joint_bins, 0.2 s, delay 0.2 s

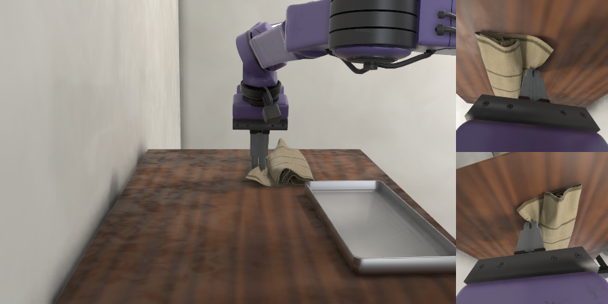R joints 100 37 73 92 -47 -82 -28, 529 -104 31, -5 26 -97, -98 -18 0, 2. L joints 96 31 78 97 -60 -78 6, 510 31 32, 5 -26 -96, 98 18 0, 3. Torso joints 646. Base. Camera 352 1039 280, 20 -95 -22, -98 -21 0

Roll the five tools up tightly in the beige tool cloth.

128 128 128 129 128 128 128 0 128 128 128 129 128 128 128 15 128 128 128 128
